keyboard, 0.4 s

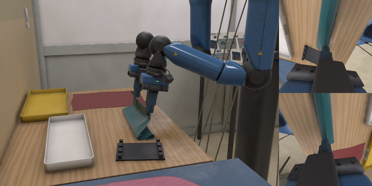R -14 336 1151, -16 99 -4, -96 -17 -24, 1. L 33 335 956, -17 99 -4, 96 17 24, 1. Base. Camera 434, 0 28 96, 100 1 0

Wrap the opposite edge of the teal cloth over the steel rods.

R> d54 f47 w14 x1 L> d53 f47 w13 x1
